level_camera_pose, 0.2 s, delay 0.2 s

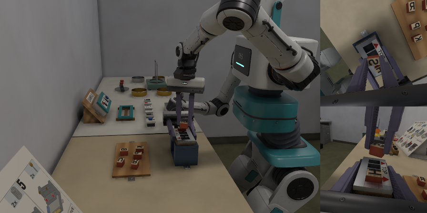R 92 417 890, 10 16 -98, -99 -1 -10, 70. L 92 355 892, 0 100 0, -97 0 25, 29. Base. Camera 505, 0 31 95, 100 0 0
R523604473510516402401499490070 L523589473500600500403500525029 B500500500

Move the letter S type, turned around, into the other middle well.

R523609473510519402401500490050 L522591472500600499400500491014
